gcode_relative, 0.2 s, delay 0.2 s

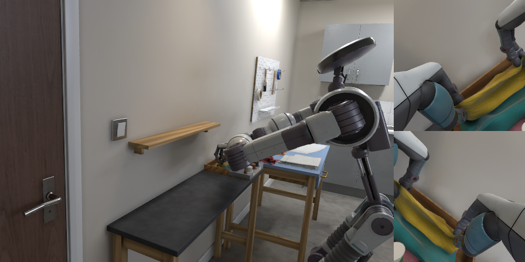R 747 -455 868, 33 6 -94, 93 16 33, 0, tips 22 51 152, 29 68 154, 6 65 152. L 758 -269 871, 33 -6 -94, -93 17 -33, 0, tips 22 -39 153, 30 -58 153, 6 -55 152. Base. Camera 51 1520 1437, 44 -88 -19, -89 -46 6

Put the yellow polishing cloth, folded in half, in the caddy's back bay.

T1 G91 G1 X-6.1 Y-0.3 Z-4.7 A-0.2 B2.7 C0.0 S0.6
T2 G91 G1 X-5.3 Y0.0 Z-5.0 A0.4 B2.4 C0.0 S0.0
